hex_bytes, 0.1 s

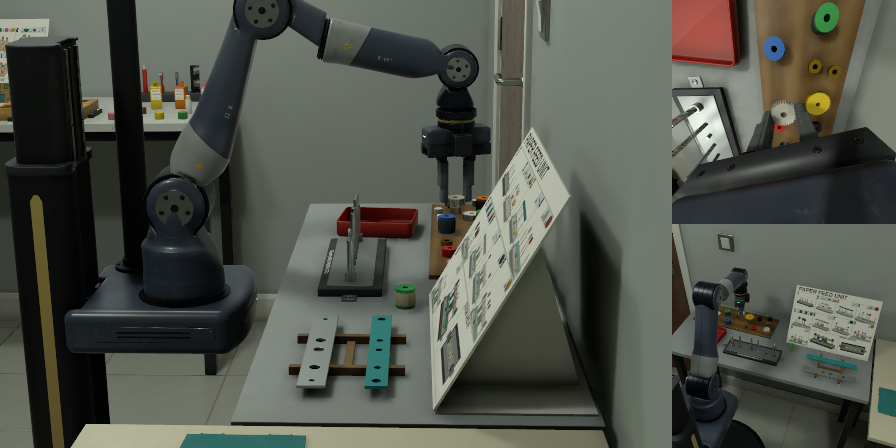R 199 473 1894, 0 100 0, 98 0 20, 31. Base. Camera 570, -1 27 96, 100 2 0

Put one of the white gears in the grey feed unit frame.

7D56D674C7F781D88CFFF800800800
